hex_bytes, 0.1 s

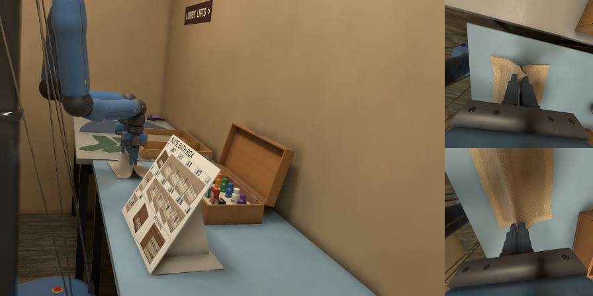R -317 453 1713, 0 100 1, 93 0 36, 5. L -390 452 1899, 0 100 0, 93 0 36, 10. Base. Camera 1344, 2 20 98, 99 -11 0

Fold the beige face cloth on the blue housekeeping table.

7D77C076A800800800F3B7D87BF76B800800800EC8800800800
